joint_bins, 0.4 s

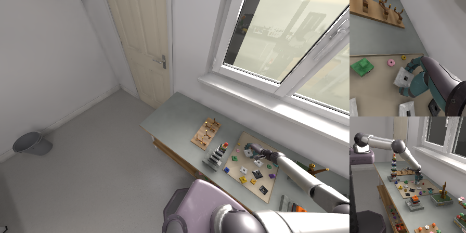R joints 49 91 49 77 -40 19 -53, 608 -65 37, 0 0 -100, 73 69 0, 52, tips 15 10 125, 24 77 125, 7 77 126, -10 41 57, -22 41 52. Torso joints 777. Base. Camera 2 197 934, 47 37 -80, 61 -79 0

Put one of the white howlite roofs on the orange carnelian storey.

129 122 129 132 130 129 131 99 128 128 128 128 128 128 128 128 128 127 129 128 128 128 128 128 128 128 128
